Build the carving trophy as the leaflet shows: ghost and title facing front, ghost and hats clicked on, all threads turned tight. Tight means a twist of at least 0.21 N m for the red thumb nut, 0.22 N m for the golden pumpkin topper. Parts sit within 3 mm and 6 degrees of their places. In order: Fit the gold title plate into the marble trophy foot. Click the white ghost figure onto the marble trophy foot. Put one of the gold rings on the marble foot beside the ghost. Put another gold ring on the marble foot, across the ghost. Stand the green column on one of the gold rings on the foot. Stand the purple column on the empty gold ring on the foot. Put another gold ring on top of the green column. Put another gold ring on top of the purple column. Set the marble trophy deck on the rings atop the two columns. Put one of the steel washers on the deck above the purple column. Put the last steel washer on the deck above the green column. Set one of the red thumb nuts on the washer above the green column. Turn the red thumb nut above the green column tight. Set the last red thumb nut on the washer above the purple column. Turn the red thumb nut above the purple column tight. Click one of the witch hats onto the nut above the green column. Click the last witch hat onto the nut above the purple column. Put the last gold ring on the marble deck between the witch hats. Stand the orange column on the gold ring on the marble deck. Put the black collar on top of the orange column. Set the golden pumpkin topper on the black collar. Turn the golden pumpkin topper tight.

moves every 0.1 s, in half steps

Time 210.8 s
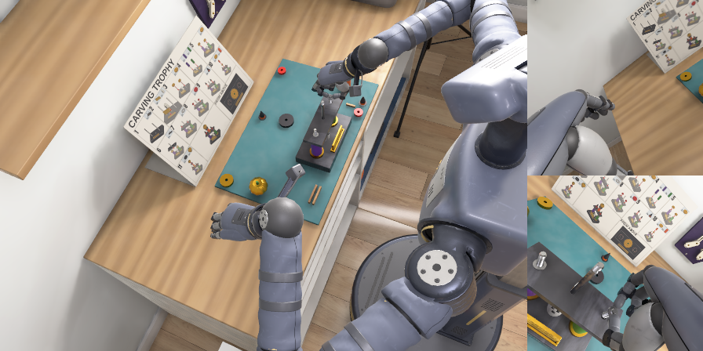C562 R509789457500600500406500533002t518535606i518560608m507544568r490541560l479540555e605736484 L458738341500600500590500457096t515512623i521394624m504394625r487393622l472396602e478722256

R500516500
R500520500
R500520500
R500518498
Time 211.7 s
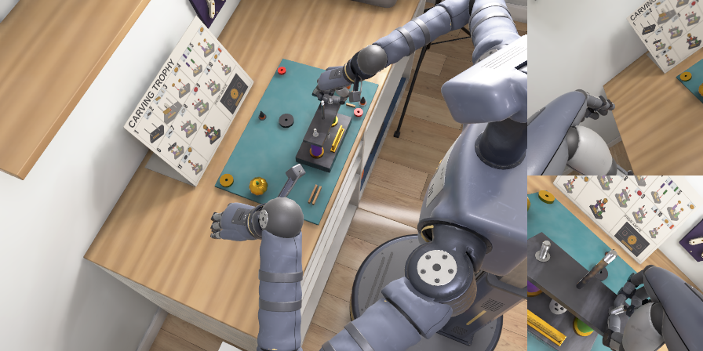C562 R509794457500600500406500533002t518535606i518560608m507544568r490541560l479540555e605738483 L458738341500600500590500457096t515512623i521394624m504394625r487393622l472396602e478722256

R500502500t500501500i500499500
Rt500498500i500502500
Rt500496501i500503500
Rt500495501i499505500
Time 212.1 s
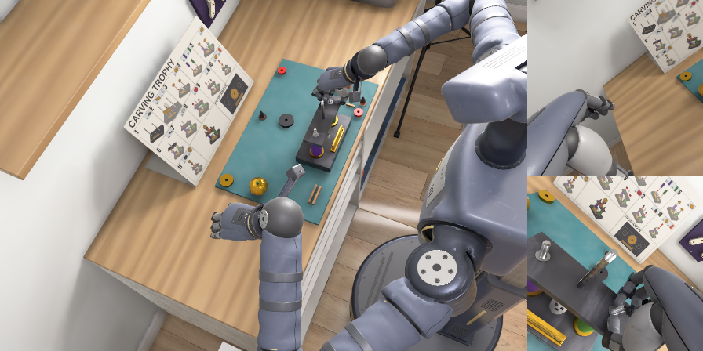C562 R509794457500600500406500533005t518532606i518561607m507544568r490541560l479540555e605738483 L458738341500600500590500457096t515512623i521394624m504394625r487393622l472396602e478722256

Rt500496500
Rt500497500i499504500
R500494500
R502478500t500499500
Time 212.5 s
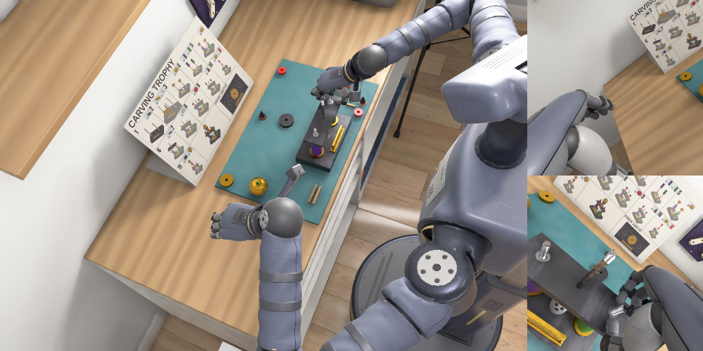C562 R509794457501600500406500533011t518529606i517566607m507544568r490541560l479540555e605738483 L458738341500600500590500457096t515512623i521394624m504394625r487393622l472396602e478722256

R500464500m500500502r500500501l500500501
R500462500m500499504r500499503l500500502
R500470500i500499500m500499505r500498503
R500484500m500500504r500499503l500500502
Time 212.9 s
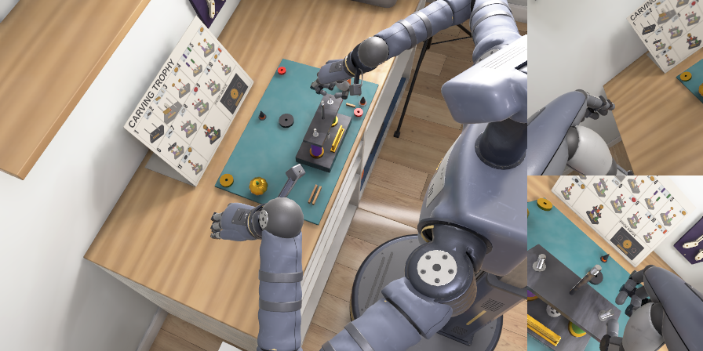C562 R509787457500600500406500533011t518529606i517566607m507543572r490540563l479540557e605735484 L458738341500600500590500457096t515512623i521394624m504394625r487393622l472396602e478722256

Rr500500502l500500502
Rr500500502
Rm500500501r500500502
Rt500499500i500501501l500500501
Rt500496506i499506508m499500507
Rt500484515i500519516m499504524
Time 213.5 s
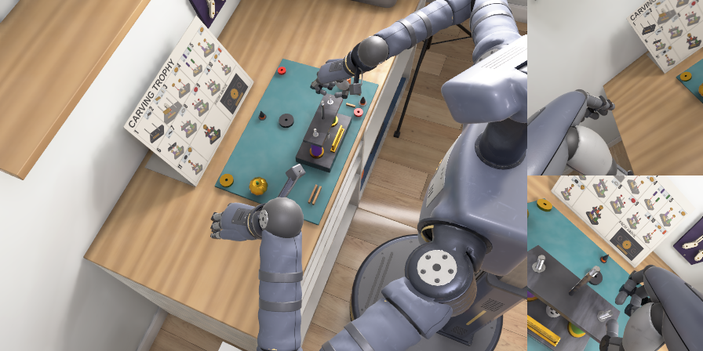C562 R509786457500600500406500533013t518527608i517567610m506543575r490540566l478540559e605735484 L458738341500600500590500457096t515512623i521394624m504394625r487393622l472396602e478722256

Rt501470517i502532515m499535546
Rt499468511i506529509m499559543l501499501
Rt498476503i506520501m499554525
Rt497488499i505508499m503530504
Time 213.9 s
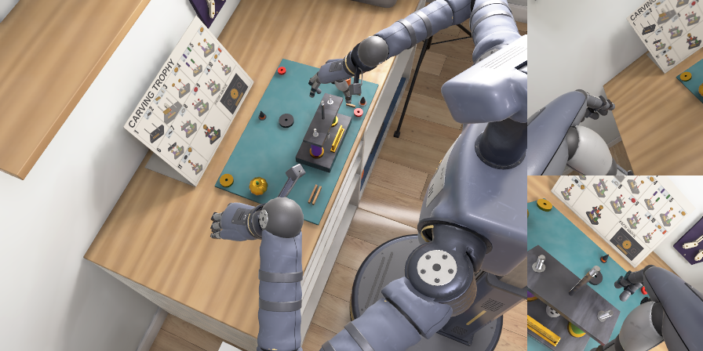C562 R509787457500600500406500533090t517493624i522603625m504594626r490540566l479539560e605735484 L458738341500600500590500457096t515512623i521394624m504394625r487393622l472396602e478722256

Rt498494498i502503499m502512499
hold
hold
R502492500t500512501i500492500m500488500
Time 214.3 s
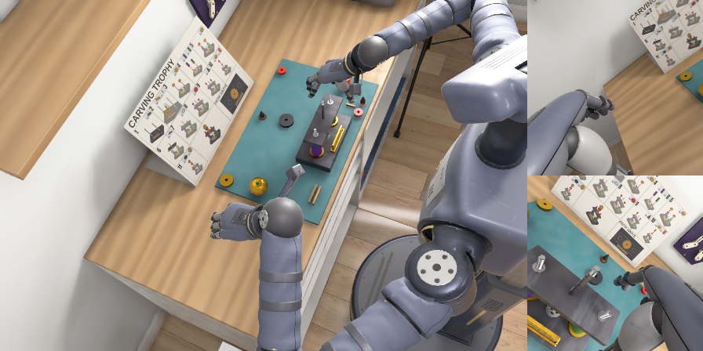C562 R509787457500600500406500533096t515488623i523604625m506606625r490540566l479539560e605735484 L458738341500600500590500457096t515512623i521394624m504394625r487393622l472396602e478722256

R508484503498498500500t500518502i500488501
R519480508t500517501i500488500m500487500
R531480512500498500500t500514500i500490499m500487500
R543490517t500513500i500490500m500487501
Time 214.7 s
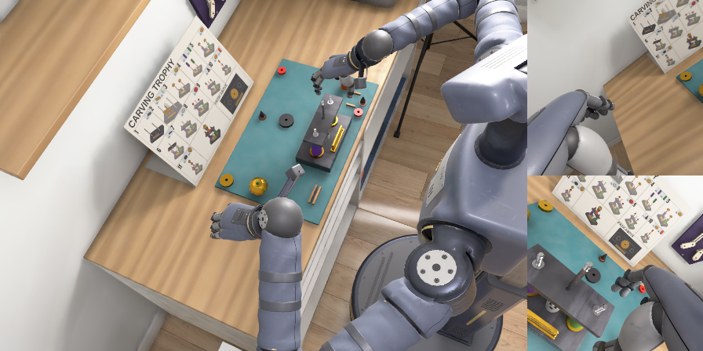C562 R513783458501600500405501532068t515507624i523590625m506590625r490540566l479539560e610730485 L458738341500600500590500457096t515512623i521394624m504394625r487393622l472396602e478722256

R549500520500498500500t500513500i500488500m500488500
R549512520t500505500i500488500m500489500
R547524518500498500500t500503500i500490500m500495500
R541534515500496500500t500502500i500495500m500495500
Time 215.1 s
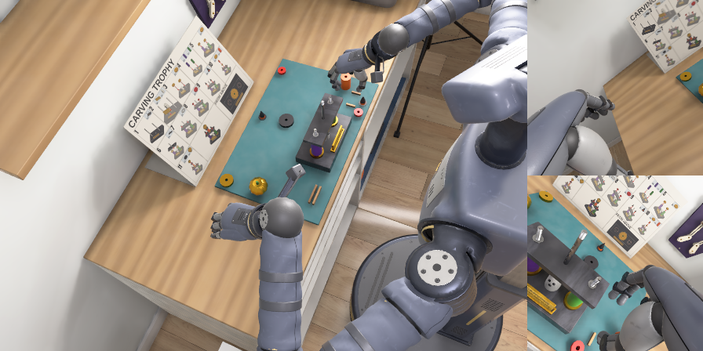C562 R523785463500600500405500531044t515517624i523576625m506576625r490540566l479539560e620720483 L458738341500600500590500457096t515512623i521394624m504394625r487393622l472396602e478722256

R535540515
R527544512t500499500i500499500m500499500
R521548510500498500500t500504499i500497499m500497499r500500498l500500498
R515552507t500502500i501500500m500499500r500501500l500500499
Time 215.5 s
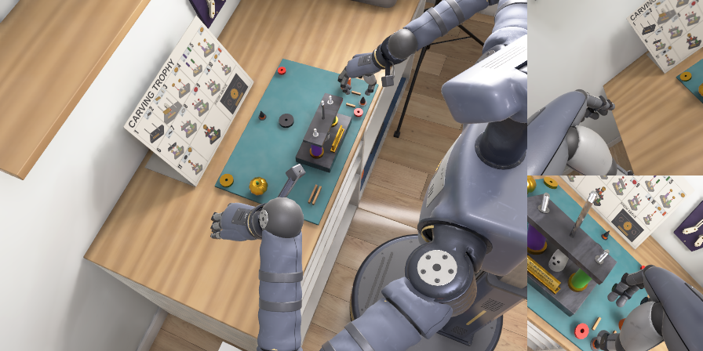C562 R529794465500600500404500529040t515518624i523573625m506573625r490540566l479539560e624716482 L458738341500600500590500457096t515512623i521394624m504394625r487393622l472396602e478722256

R512554505500498500500t500503500i500499500m500498500
R506552502t500500501i500501501m500501501r500500501l500500501
R502548500500498500500m500501500
R500540500500498500500i500501500
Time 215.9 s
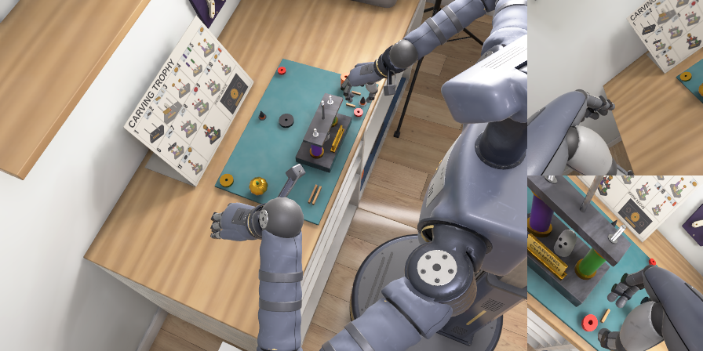C562 R531806466500600500404500527037t515520625i524573626m506573625r490540566l479539559e622720483 L458738341500600500590500457096t515512623i521394624m504394625r487393622l472396602e478722256

R500532500500498500500
R500522500500498500500
R500516500
hold
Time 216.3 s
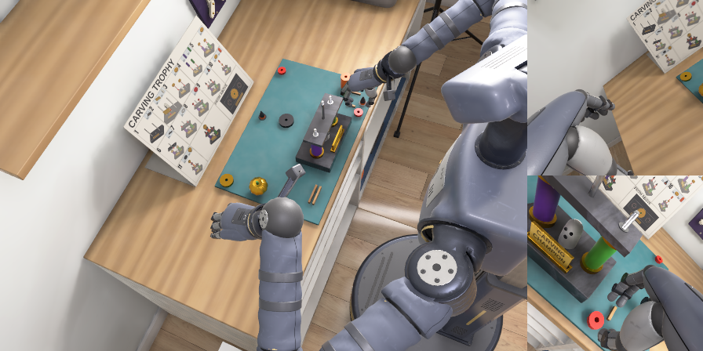C562 R531811466500600500403501526038t515520625i524573625m506573625r490540566l479539560e621724483 L458738341500600500590500457096t515512623i521394624m504394625r487393622l472396602e478722256

hold
hold
hold
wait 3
R500522500
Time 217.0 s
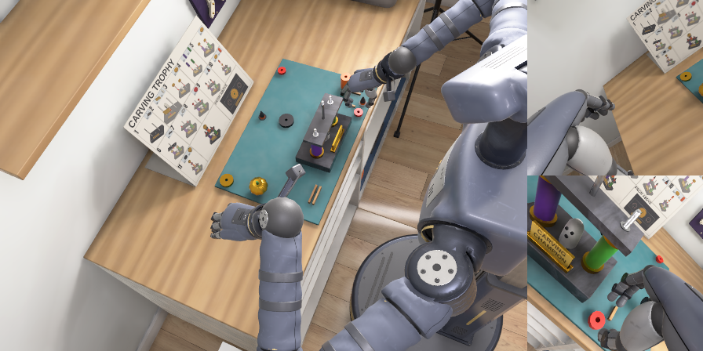C562 R531812466500600500403500526038t515520625i524573625m506573625r490540566l479539560e621724483 L458738341500600500590500457096t515512623i521394624m504394625r487393622l472396602e478722256

R500544500500500502500
R500548500
R502540500t500506499i500496500m500496500
R500526500i500489500m500490500
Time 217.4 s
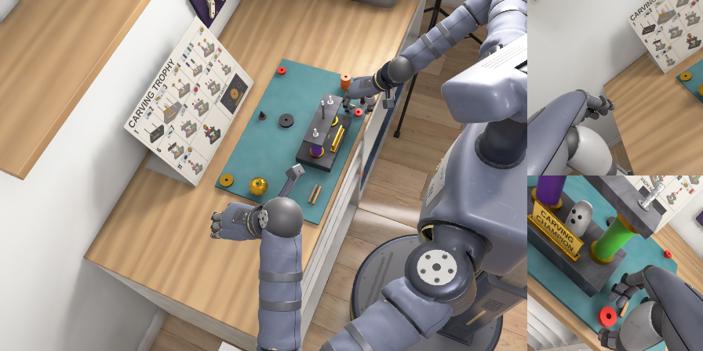C562 R531821466500600499403500526033t515523624i524571625m506571625r490540566l479539560e620729482 L458738341500600500590500457096t515512623i521394624m504394625r487393622l472396602e478722256

R502516500t500506500i500493500
R500506500i500494500m500495500
Rt500503500i500499500m500498500
R500502500i500498499
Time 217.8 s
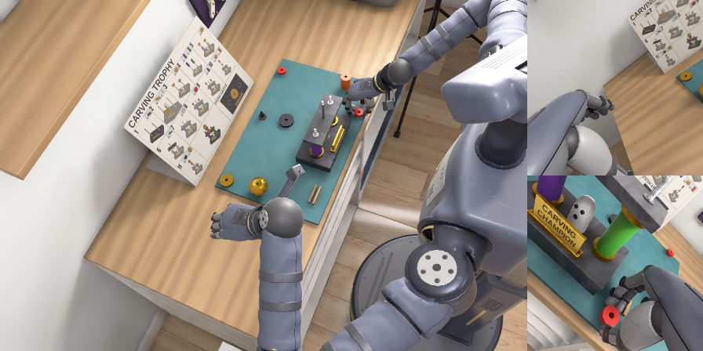C562 R531822466499600500403500526023t515527625i524565626m506564625r490540566l479539560e619731482 L458738341500600500590500457096t515512623i521394624m504394625r487393622l472396602e478722256

Rt501511497i499494498m500495498r500500498l500500498
Rt501518494i499491497m500491496r500500497l501500497
Rt502520494i498490497m499490496
Ri498488497m499490496r500500497l501501497
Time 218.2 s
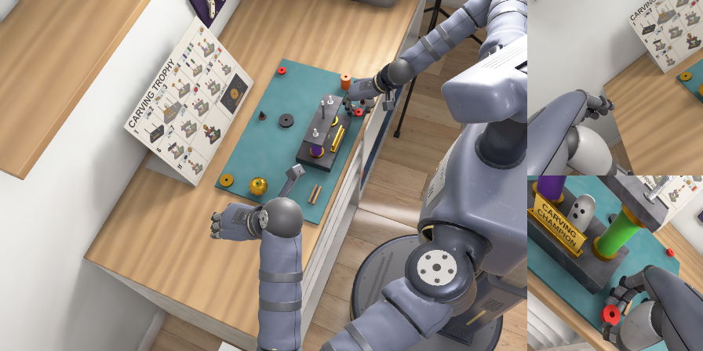C562 R531822466500600499403500526019t515529624i524564625m506563625r490540563l479539557e619731482 L458738341500600500590500457096t515512623i521394624m504394625r487393622l472396602e478722256

Rr500500497
R500486500l500500498
R500462500r500500497l500500498
R500434500
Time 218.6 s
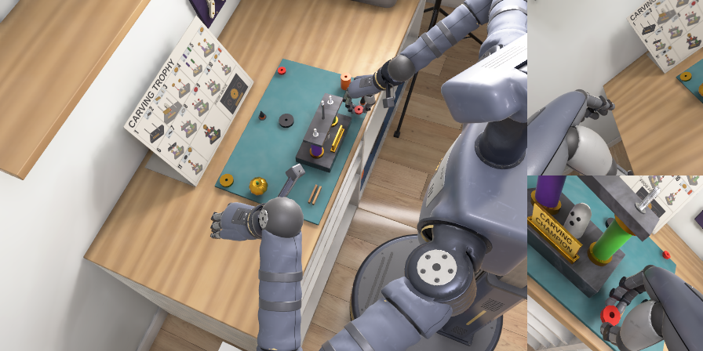C562 R531817466499600499403500526019t515529624i524563625m505562624r490540560l479540554e620729482 L458738341500600500590500457096t515512623i521394624m504394625r487393622l472396602e478722256

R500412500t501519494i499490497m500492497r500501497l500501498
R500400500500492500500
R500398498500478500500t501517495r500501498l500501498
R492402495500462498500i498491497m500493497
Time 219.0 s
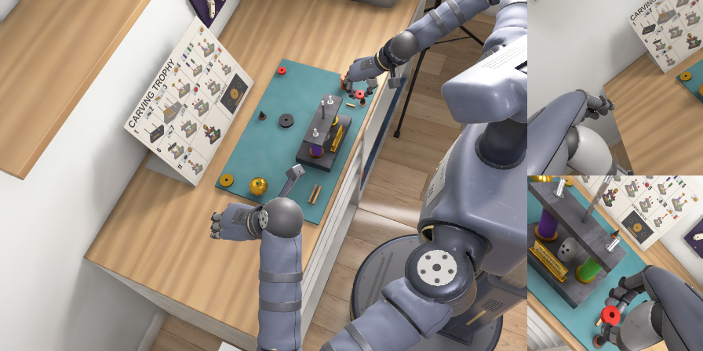C562 R531796466500600500401500516019t515529624i524563625m505562625r490541557l478541552e624715482 L458738341500600500590500457096t515512623i521394624m504394625r487393622l472396602e478722256

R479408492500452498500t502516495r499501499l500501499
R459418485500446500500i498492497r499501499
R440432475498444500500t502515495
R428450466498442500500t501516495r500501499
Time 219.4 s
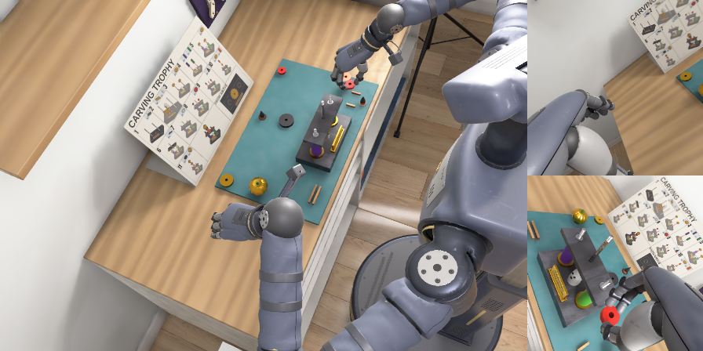C562 R521780462500600500403500477019t516529624i524563625m505562625r490542557l478542551e622716483 L458738341500600500590500457096t515512623i521394624m504394625r487393622l472396602e478722256

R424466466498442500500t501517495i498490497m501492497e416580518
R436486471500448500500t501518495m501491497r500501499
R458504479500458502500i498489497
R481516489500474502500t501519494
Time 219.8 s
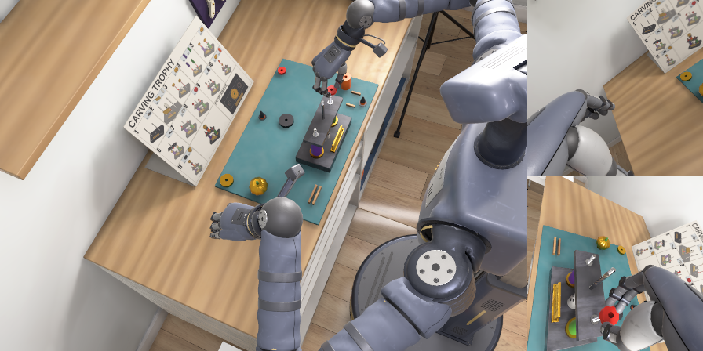C562 R509778456500600499417500445018t515529624i524564625m506561625r490543556l478542551e607730485 L458738341500600500590500457096t515512623i521394624m504394625r487393622l472396602e478722256

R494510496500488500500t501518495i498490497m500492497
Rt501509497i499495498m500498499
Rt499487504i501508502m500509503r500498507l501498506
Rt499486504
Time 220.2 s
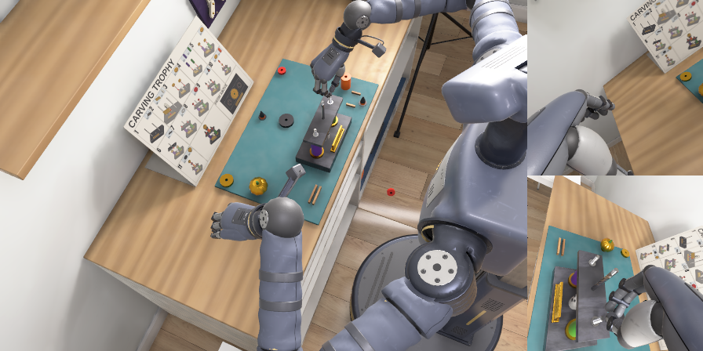C562 R509779456500600499418500442005t515539622i523558624m506559624r490541559l479540554e605732485 L458738341500600500590500457096t515512623i521394624m504394625r487393622l472396602e478722256

Rt499488504i501507502
Rm500502501
Rr500500502l500500502
Rt500495500i500505500m500505500r500500502
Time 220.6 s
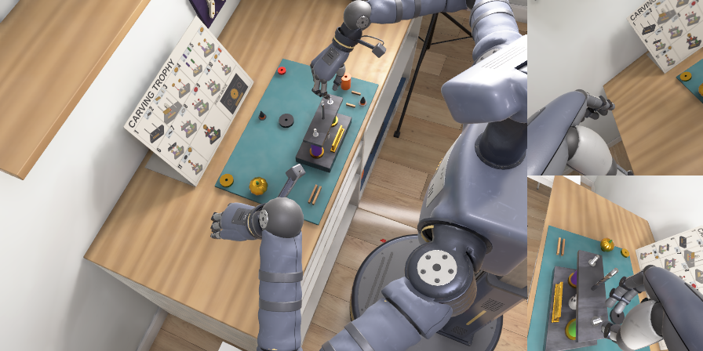C562 R509779456500600499418500442018t515530624i523563625m506563625r490541564l479539558e605732485 L458738341500600500590500457096t515512623i521394624m504394625r487393622l472396602e478722256

R500498500t500490500i500510500m500510500r500500502l500500502
Rr500500502
Rm500506500
hold
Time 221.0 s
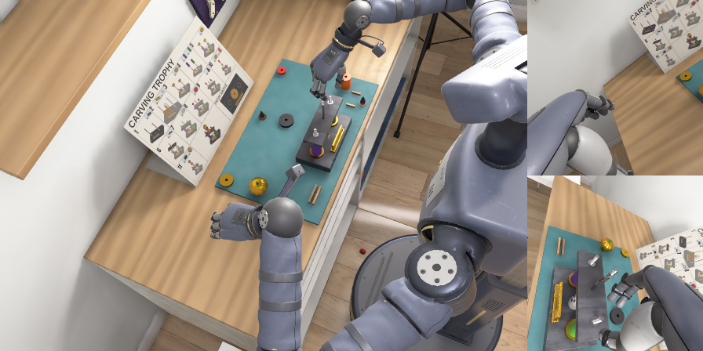C562 R509779456500600499418500442037t515521624i523573625m506573625r490541566l478539559e605732485 L458738341500600500590500457096t515512623i521394624m504394625r487393622l472396602e478722256

hold
hold
hold
hold
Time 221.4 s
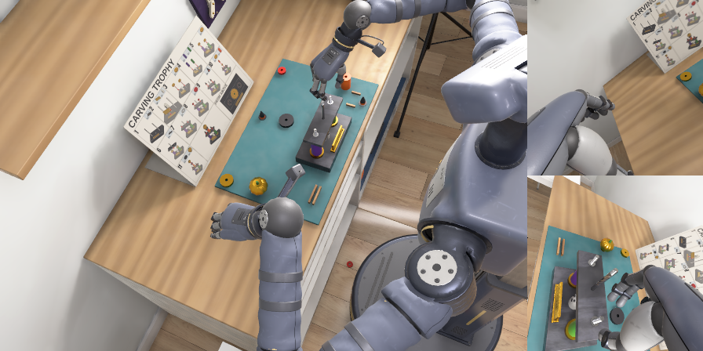C562 R509779456500600499418500442037t515521624i523573625m506573625r490541566l478539559e605732485 L458738341500600500590500457096t515512623i521394624m504394625r487393622l472396602e478722256

hold
hold
R500490500
R500482500
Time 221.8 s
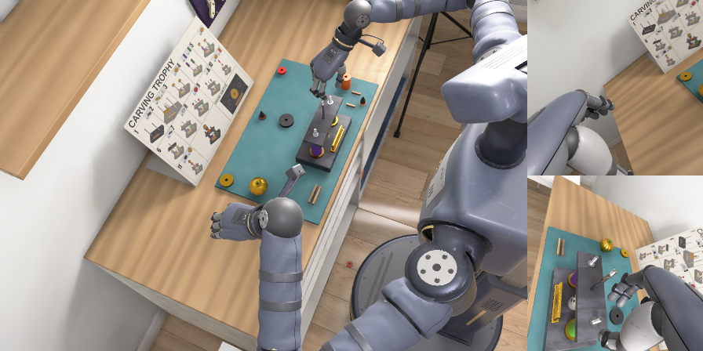C562 R509777456500600499418500442037t515521624i523573625m506573625r490541566l478539559e605732485 L458738341500600500590500457096t515512623i521394624m504394625r487393622l472396602e478722256

R500488500
R500502498
hold
hold
